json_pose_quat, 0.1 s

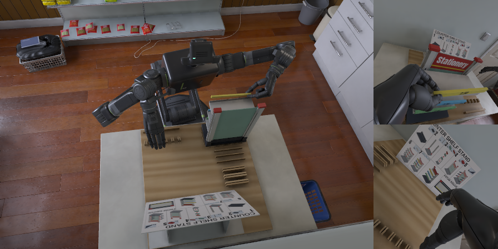R 471 -282 1036, 0 0 -100, 100 0 0, 96, tips 15 -12 123, 21 106 124, 4 106 125, -13 107 122, -28 104 102. L 429 160 1103, -12 -85 -50, -99 10 8, 0, tips 15 -38 124, 16 -55 125, 7 -45 63, -10 -43 56, -22 -42 51. Base. Camera 940 -352 1981, -44 19 -88, 32 95 4
{"right": {"position": [0.471, -0.282, 1.036], "rotation": [0.001, 0.707, 0.707, 0.002], "gripper": 0.096, "thumb": [0.015, -0.012, 0.123], "index": [0.021, 0.106, 0.124], "middle": [0.004, 0.106, 0.125], "ring": [-0.013, 0.107, 0.122], "little": [-0.028, 0.104, 0.102]}, "left": {"position": [0.429, 0.160, 1.103], "rotation": [0.391, 0.596, -0.630, 0.309], "gripper": 0.000, "thumb": [0.015, -0.038, 0.124], "index": [0.016, -0.055, 0.125], "middle": [0.007, -0.045, 0.063], "ring": [-0.010, -0.043, 0.056], "little": [-0.022, -0.042, 0.051]}, "base": [0.000, 0.000, 0.000]}

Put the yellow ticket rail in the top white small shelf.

{"left": {"position": [0.431, 0.160, 1.103], "rotation": [0.393, 0.597, -0.631, 0.299], "thumb": [0.016, -0.050, 0.120], "index": [0.018, -0.043, 0.120], "middle": [0.006, -0.045, 0.062]}}
